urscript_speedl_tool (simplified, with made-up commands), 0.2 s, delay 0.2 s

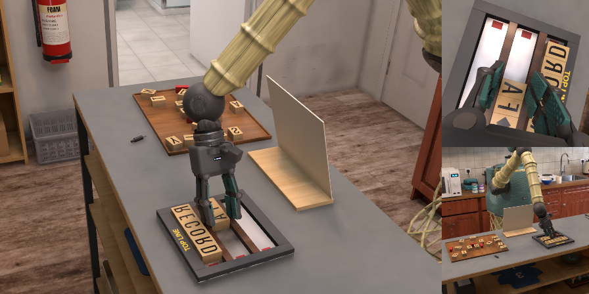R 28 700 925, 18 91 -38, -90 0 -44, 47. Base. Camera 752, 2 51 86, 100 -4 0

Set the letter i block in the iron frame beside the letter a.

speedl(in_tool([-0.002, 0.001, -0.002, 0.02, 0.00, 0.01]), a=5)
rq_move(128)
set_base([0.000, 0.000, 0.00])
